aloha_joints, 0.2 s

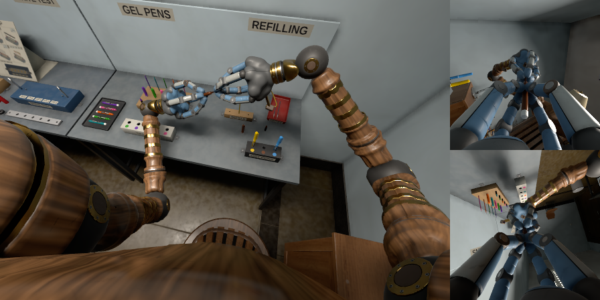R joints 37 52 -69 118 88 -66 -56, 564 134 329, -5 89 -46, -52 37 77, 0, tips 0 -9 179, 9 0 179, 0 11 179, -10 0 179. L joints 34 9 -11 97 125 -101 154, 560 203 291, 1 -89 46, 64 36 68, 6, tips 0 13 178, 13 0 178, 0 -13 179, -13 0 178. Torso joints 365. Camera 100 15 772, 47 10 -88, 22 -98 0
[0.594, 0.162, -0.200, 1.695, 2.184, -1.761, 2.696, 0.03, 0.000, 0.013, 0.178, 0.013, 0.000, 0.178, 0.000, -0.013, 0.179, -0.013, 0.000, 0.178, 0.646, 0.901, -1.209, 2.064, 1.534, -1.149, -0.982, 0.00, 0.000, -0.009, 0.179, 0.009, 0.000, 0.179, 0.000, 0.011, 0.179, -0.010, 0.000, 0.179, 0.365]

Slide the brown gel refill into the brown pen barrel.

[0.594, 0.162, -0.200, 1.695, 2.184, -1.760, 2.696, 0.00, -0.001, 0.006, 0.174, 0.003, 0.000, 0.173, -0.001, -0.002, 0.174, -0.002, 0.000, 0.171, 0.624, 0.891, -1.219, 2.056, 1.503, -1.134, -0.974, 0.00, 0.000, -0.004, 0.176, -0.001, -0.001, 0.173, 0.000, 0.003, 0.175, 0.000, -0.001, 0.174, 0.365]
